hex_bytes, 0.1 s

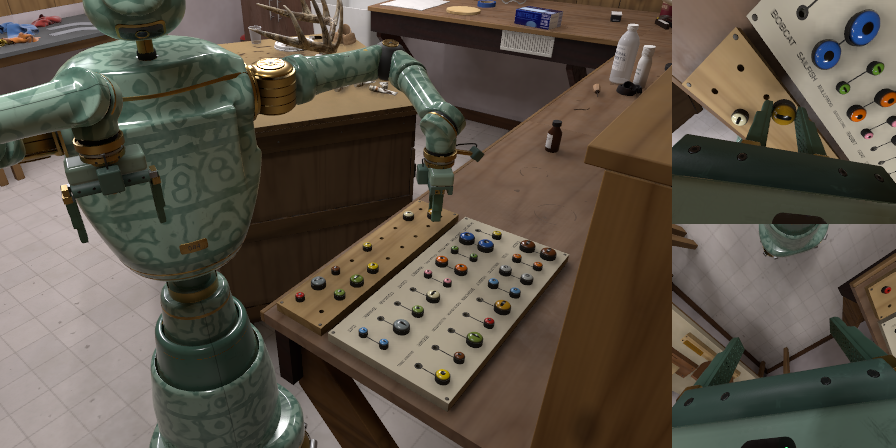R -356 462 733, 0 100 0, 89 0 45, 110. L 205 643 1041, -1 100 -1, 0 -1 -100, 29. Base. Camera 699, -1 54 84, 100 3 0

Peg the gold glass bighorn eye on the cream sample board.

80080080080080080000084B9037F08037FA8AAFFF800800800
